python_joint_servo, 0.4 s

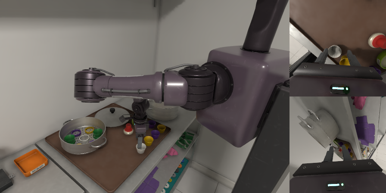R joints -48 33 35 125 -54 6 154, 359 -281 151, 62 58 -53, -71 12 -70, 28. L joints 82 49 -110 114 -68 -16 39, 373 192 71, 0 1 -100, 91 -41 0, 63. Torso joints 849. Base. Camera -195 572 676, 73 -51 -45, -55 -83 6
right.servo_j([-0.845, 0.585, 0.616, 2.174, -0.951, 0.107, 2.686])
right.gripper.move(0.028)
left.servo_j([1.430, 0.858, -1.927, 1.993, -1.183, -0.272, 0.682])
left.gripper.move(0.063)
torso.move(0.849)
base.move(0.000, 0.000, 0.000)

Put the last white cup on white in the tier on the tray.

left.servo_j([1.407, 0.841, -1.932, 2.018, -1.177, -0.306, 0.715])
base.move(0.000, 0.000, -0.001)
